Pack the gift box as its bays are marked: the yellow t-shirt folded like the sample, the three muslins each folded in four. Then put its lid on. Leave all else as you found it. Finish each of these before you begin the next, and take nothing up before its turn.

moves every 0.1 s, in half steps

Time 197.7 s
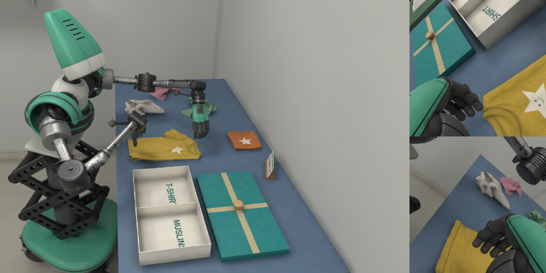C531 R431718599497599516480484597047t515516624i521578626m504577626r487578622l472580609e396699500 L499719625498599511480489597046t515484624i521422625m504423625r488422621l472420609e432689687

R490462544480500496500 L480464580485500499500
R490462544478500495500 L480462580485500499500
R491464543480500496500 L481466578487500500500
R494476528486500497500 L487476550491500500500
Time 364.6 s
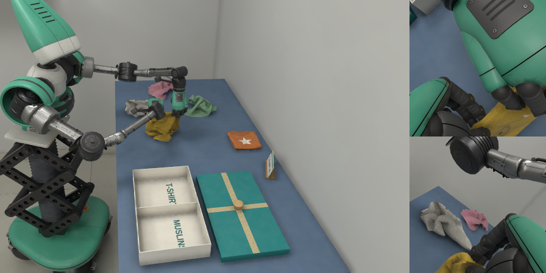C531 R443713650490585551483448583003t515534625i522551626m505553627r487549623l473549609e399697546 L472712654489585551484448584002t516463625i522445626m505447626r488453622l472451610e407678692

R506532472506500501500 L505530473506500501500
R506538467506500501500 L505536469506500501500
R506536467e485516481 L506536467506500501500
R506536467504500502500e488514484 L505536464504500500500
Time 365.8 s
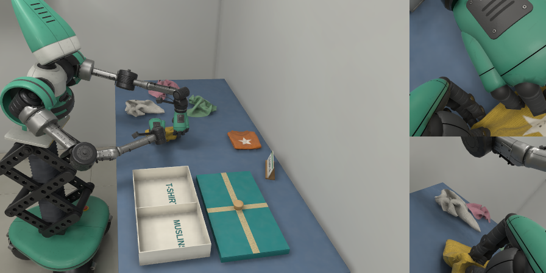C531 R446731634489582556484443581003t515534625i522551626m505553627r487549623l473549609e392705540 L475729638488582556484443580002t516463625i522445626m505447626r488453622l472451610e409681674

R503520481496500498500 L504518480496500498500
R503518481494500499500 L503518481496500498500
R503518481494500499500 L502518483496500498500
R503514481494500499500 L502516483494500499500
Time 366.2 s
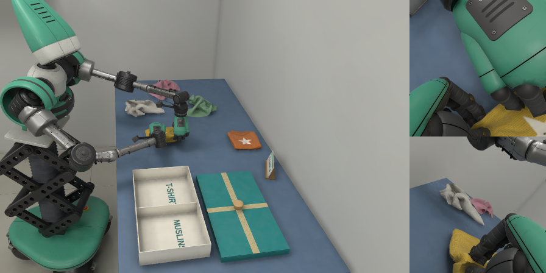C531 R447735630489584553483446582003t515534625i522551626m505553627r487549623l473549609e391706539 L476734634489584554483445582002t516463625i522445626m505447626r488453622l472451610e409682671

R502512483494500499500 L502512483492500498500
R504508484494500499500 L504510484492500498500
R503508486494500499500 L503508486494500499500
R501506489 L503504490496500500500
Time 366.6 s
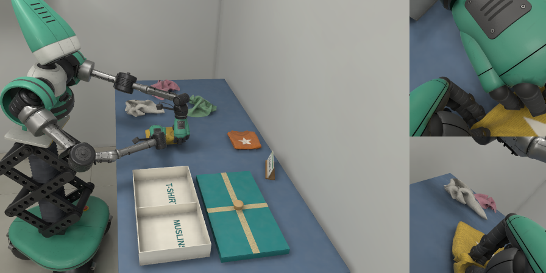C531 R448737627490586549483450585003t515534625i522551626m505553627r487549623l473549609e391705537 L476736631489586549483450585002t516463625i522445626m505447626r488453622l472451610e409683670

L500502496
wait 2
L500498500
Rt506543477 Lt505458476
Rt504535484i497481491m500490494r500502500l498504501 Lt503466483i497517492m500508495r499496500l499496500
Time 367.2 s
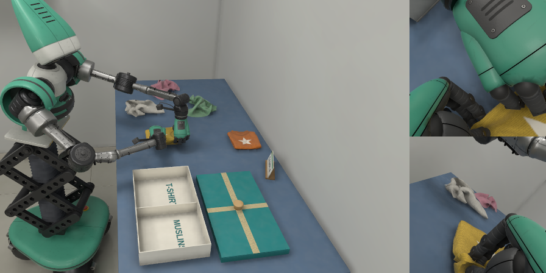C531 R448738626490586549483450585003t515534625i522551626m505553627r487549623l473549609e391705537 L476736630489587549483450585002t516463625i522445626m505447626r488453622l472451610e409683670

R500498500498500499500t501512495i499499498m499504498r500507499l498511501 Lt501489494i498501497m499495498r499486501l498486501
Rt500492500i499516500m500510498r500517500l499524501 L499498497t500510499i500486500m500488499r499478500l499480501
R501498498t500487500i499518500m500516498r500519499l500518500 Lt500516500i503485499m500486499r500480501l501482500
R499498497500498500500t501484501i499519499m501516499r501514499 L499498497t500519501i502485500m500485500r501489499
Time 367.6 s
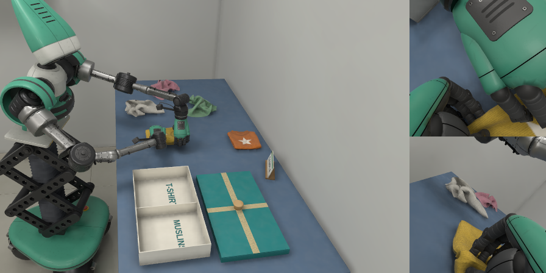C531 R448737626490587548483451585018t515530624i521563626m504563625r487564622l471568611e391705537 L476736630490587549483450585019t516469624i521434625m504436625r487434622l471432610e409683669

Rt500491500i500509499m500509500r501507499l501505498 L501498498501500498500t499510501i500493500m500492501r501495499l501494499
R500498500t500497500i500502499 Lt500502500i500499500m500497501
R501498498t500501500m500499500r500501500l501503499 L499498497
hold
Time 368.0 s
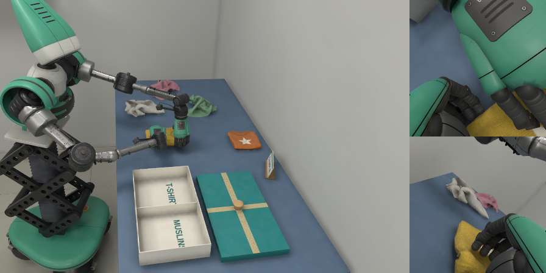C531 R448737626490587548482451585035t515522624i521572625m504572625r488571621l472573609e392705537 L477736630490587549482450585035t515478624i521428625m504428625r488429621l472427610e409683669

hold
L500498500
hold
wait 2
R500486496494500499500t500495500i500504500m500505500r500505500l500505500 L499488497494500499500t500505500i500495500m500495500r500495500l500495500
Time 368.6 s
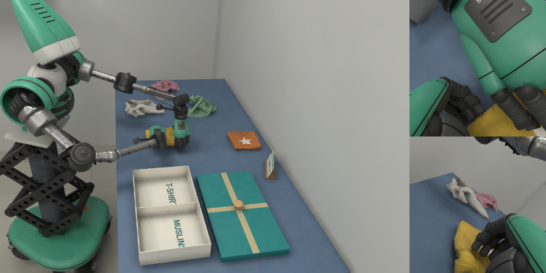C531 R448737626490587548482451585034t515523624i521572625m504571625r488572621l473574609e392705537 L477736629490587549483450585034t515478624i521429625m504429625r488429621l472426610e409683669

R502474492488500498500t500492500i500507500m500507500r500508500l500507500 L501476494488500498500t500507500i500493500m500493500r500492500l500492500
R502466492484500496500 L501468494484498496500t500507500
R501468494484500496500l500504500e512468486 L501468494484498496500e501496528
R501468494484500496500 L501470494483500498500
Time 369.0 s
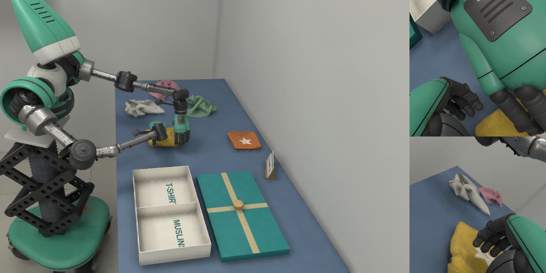C531 R449731623492592539481461590048t515515624i521578625m504578625r488579621l472581609e394700535 L477730628492592539481460590048t515485624i521422625m504422625r488421621l472419610e409683674

R502468492484502496500l500501500 L500468496483500498500m500499500
R497462496481504497500 L498464517481500497500
R496454500479504498500 L495456543478500495500
R493448505477506497500 L493454560476500494500
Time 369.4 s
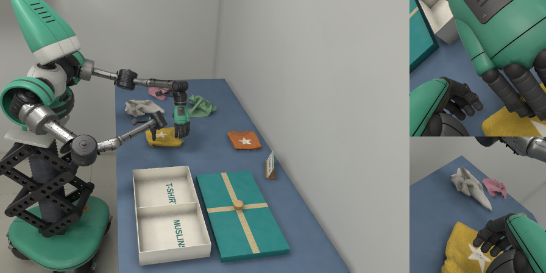C531 R449723622495596526482474595049t515515624i521578625m504578625r488579621l472582609e396693533 L477722632495596526480474594049t515485624i521422625m504421625r488421621l472419610e408684683

R493448505475506496500 L492454562475500496500
R493448505475506496500 L491454559475500496500
R494450503475506496500 L492452557475500496500
R494450503475506496500 L491454559477498497500
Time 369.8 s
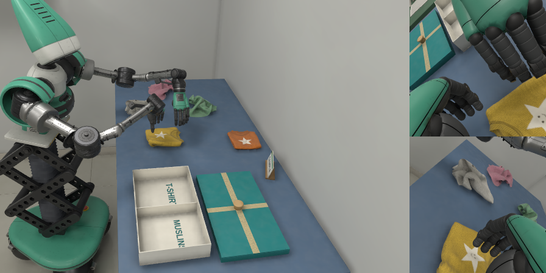C531 R447714622499600508486491599049t515515624i521578625m504578625r488579621l472582609e400685534 L475713643499600509480491598049t515485624i521422625m504421625r488421621l472419610e403687697

R493454505478506495500e518448509 L493458555477500497500
R495468504486504497500e511466508 L495474536486500497500
Re504486505 L499488515
hold
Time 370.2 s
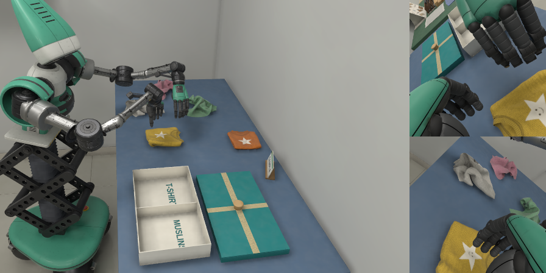C531 R447708623500600500489500599049t515515624i521578625m504578625r488579621l472582609e402678535 L474708649501600500479500598049t515485624i521422625m504421625r488421621l472419610e400688703

hold
L499500497
hold
hold
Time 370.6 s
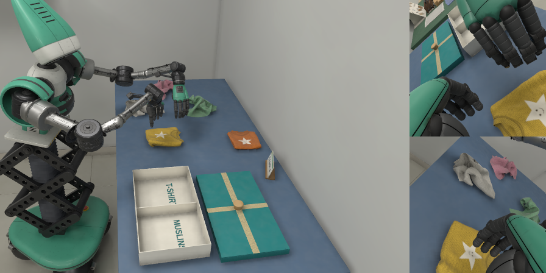C531 R447708623500600500489500599049t515515624i521578625m504578625r488579621l472582609e402678535 L475708649500600500479500598049t515485624i521422625m504421625r488421621l472419610e401688703

R499498502
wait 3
R503512515500498500500t500495500i500506500m500506500r500506500l501503500 L500512500t500505500i500494500m500495500r500494500l501495500
R506524531500496500500t500489500i500511500m500512500r500511500l501508500 L501526498t500511500i500488500m500489500r500489500l501492500
R508532540500494500500t500489500i500511500r500511500l500508500 L501534498499500502500t500511500m500489500r500489500l501492499
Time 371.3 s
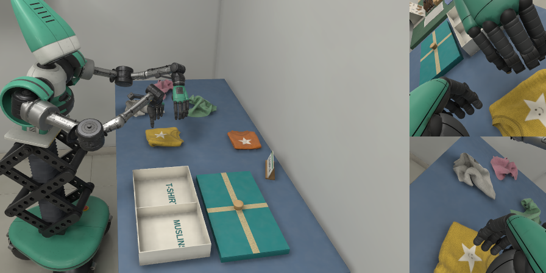C531 R447711626500600500487500599058t515510625i521584625m504584625r488585622l473585609e403679538 L475711649500600501480499598058t515490624i521416625m504416626r488416621l473414610e400689703

R508532540500494500500m500507500 L503532499
R506532540500494500500l499503499 L501530498l500496499
R504530539500496500500 L501530498
R507530538500496500500l500502499 L501530498
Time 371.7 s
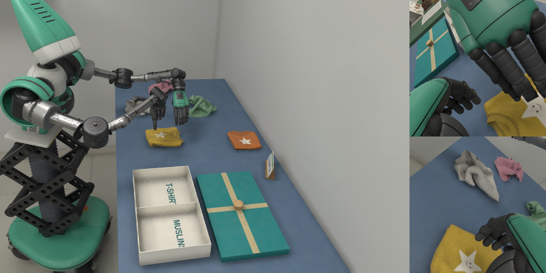C531 R449717634500600500483500599072t515503624i521590625m504591625r488591621l473590609e405681546 L475717648499600500480500598072t515497624i521410625m504409625r488409621l473408608e399692702

R507530538500496500500 L501532498
R509532539500494500500 L501532498
R507530538 L501530498
R506528528501496498500 L501528498
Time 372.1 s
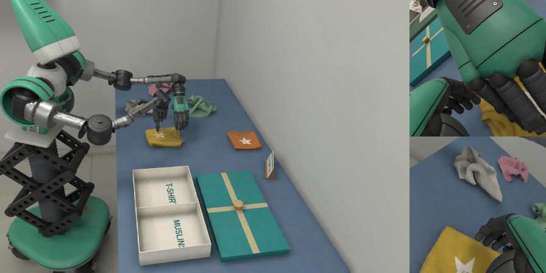C531 R451723640499600500480500598073t515503624i521590625m504591625r488591621l473589609e406683555 L475723648500600500480500598072t515497624i521410625m504409625r488409621l473408608e399694702

R504526514 L498528499
R504528505 L498528499e495506504
R503528504 L500526500
R503528506 L502526501
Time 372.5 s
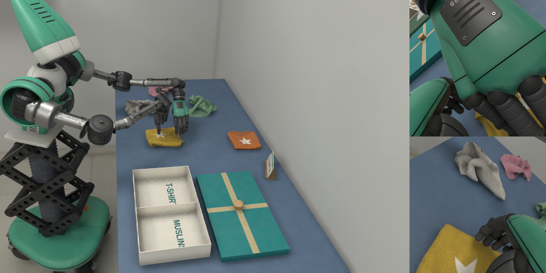C531 R452729644500600500479500598073t515503624i521590625m504591625r488591621l473589609e406685558 L475729648499600500480500598072t515497624i521410625m504409625r488409621l473408608e398696702

R503526506 L500526500
R502526505e501504507 L498528499
R503524504 L498526499
R503514504 L500516500
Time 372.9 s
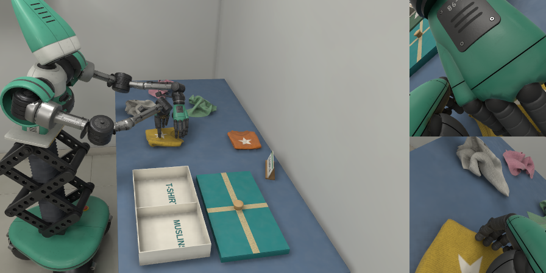C531 R452734645500600500479500598073t515503624i521590625m504591625r488591621l473589609e405687559 L475734648499600500480500598072t515497624i521410625m504409625r488409621l473408608e397698701

R499506502
hold
hold
hold
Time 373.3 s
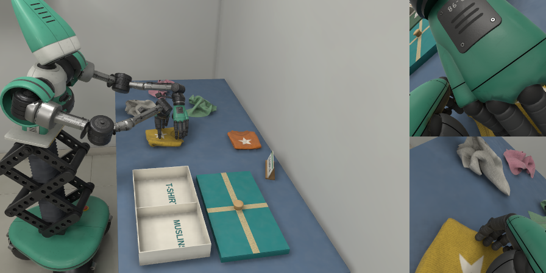C531 R452736645500600500479500598073t515503624i521590625m504591625r488591621l473589609e405687560 L476736648500600500480500598072t515497624i521410625m504409625r488409621l473408608e397698701

hold
hold
R501500498
hold
hold
R500498500
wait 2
R500502500 L498500499
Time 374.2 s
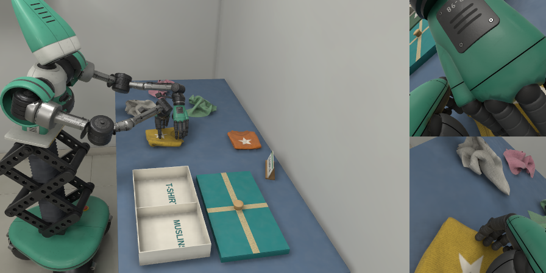C531 R453736645500600500479500598073t515503624i521590625m504591625r488591621l473589609e405687560 L476736648500600500480500598072t515497624i521410625m504409625r488409621l473408608e397698701

R500504500 L498504499
R500508500 L500506500
R500508500 L500508500
R500508500 L500508500
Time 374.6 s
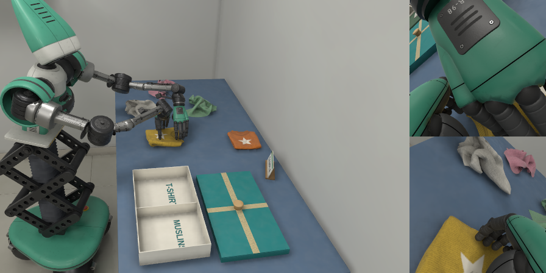C531 R453737645500600500479500598073t515503624i521590625m504591625r488591621l473589609e405688560 L476737648500600500479500598072t515497624i521410625m504409625r488409621l473408608e397698701

R498506499 L498508499
R498508499 L498508499
R500508500 L498506499
R500508500 L500506500
